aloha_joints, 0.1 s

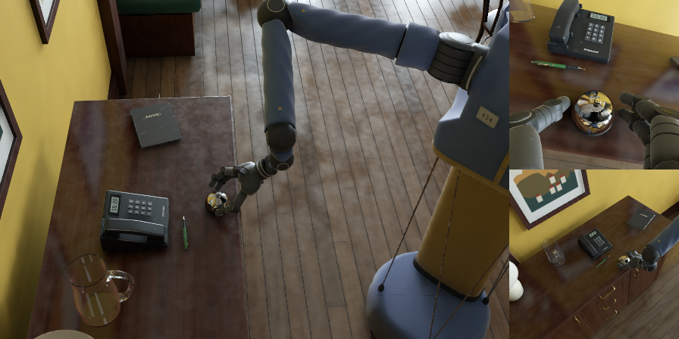R joints 106 68 -125 117 -71 -52 -95, 736 -616 44, 52 -52 -67, -64 -76 10, 84, tips 0 -53 177, 15 53 178, -15 53 178. Torso joints 852. Camera 1589 235 1515, -52 -43 -74, -65 76 2
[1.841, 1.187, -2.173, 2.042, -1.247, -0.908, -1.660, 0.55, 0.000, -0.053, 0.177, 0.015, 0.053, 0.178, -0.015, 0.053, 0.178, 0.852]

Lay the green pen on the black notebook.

[1.895, 1.173, -2.143, 2.078, -1.389, -0.847, -1.538, 0.51, 0.000, -0.051, 0.177, 0.015, 0.049, 0.178, -0.015, 0.050, 0.178, 0.853]
